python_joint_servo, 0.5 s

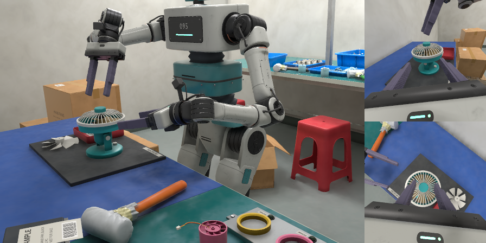R joints 81 16 -68 96 -119 90 45, 541 22 222, 42 22 -88, 48 -88 0, 58. L joints 14 29 2 92 -79 78 -67, 505 170 146, 31 -93 -22, -95 -32 4, 93. Torso joints 368. Base. Camera 1099 1180 463, -59 -76 -27, -78 62 -5
right.servo_j([1.410, 0.277, -1.195, 1.680, -2.069, 1.573, 0.789])
right.gripper.move(0.058)
left.servo_j([0.240, 0.509, 0.041, 1.606, -1.373, 1.357, -1.172])
left.gripper.move(0.093)
torso.move(0.368)
base.move(0.000, 0.000, 0.000)

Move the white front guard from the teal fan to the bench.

right.servo_j([1.401, 0.277, -1.202, 1.682, -2.084, 1.561, 0.792])
left.servo_j([0.294, 0.404, -0.050, 1.369, -1.365, 1.378, -1.444])
